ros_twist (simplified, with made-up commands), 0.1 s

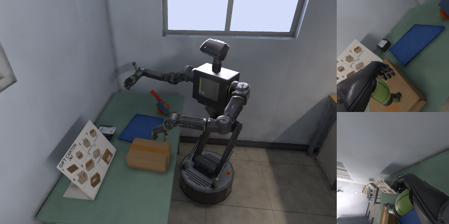R 323 -604 317, 65 76 6, 72 -58 -38, 43, tips 14 18 124, 21 76 125, 4 76 125, -12 77 122, -27 79 109. L 509 -90 155, 1 0 -100, -25 97 -1, 50, tips 15 -14 124, 21 -79 126, 4 -79 125, -12 -80 122, -27 -82 110. Base. Camera 1338 748 1177, -61 -56 -57, -67 74 -1

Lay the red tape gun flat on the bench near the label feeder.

right_twist: {linear: {x: -0.111, y: -0.079, z: -0.070}, angular: {x: 0.03, y: 0.16, z: -0.34}}
right_gripper: {position: 0.043}
right_thumb: {thumb_x: 0.000, thumb_y: 0.000, thumb_z: 0.000}
right_index: {index_x: 0.000, index_y: 0.000, index_z: 0.000}
right_middle: {middle_x: 0.000, middle_y: 0.000, middle_z: 0.000}
right_ring: {ring_x: 0.000, ring_y: 0.000, ring_z: 0.000}
right_little: {little_x: 0.000, little_y: 0.000, little_z: 0.000}
left_twist: {linear: {x: 0.000, y: 0.000, z: 0.000}, angular: {x: 0.00, y: 0.00, z: 0.00}}
left_gripper: {position: 0.051}
left_thumb: {thumb_x: 0.000, thumb_y: 0.000, thumb_z: 0.000}
left_index: {index_x: 0.000, index_y: 0.000, index_z: 0.000}
left_middle: {middle_x: 0.000, middle_y: 0.000, middle_z: 0.000}
left_ring: {ring_x: 0.000, ring_y: 0.000, ring_z: 0.000}
left_little: {little_x: 0.000, little_y: 0.000, little_z: 0.000}
cmd_vel: {linear: {x: 0.000, y: 0.000}, angular: {z: 0.00}}
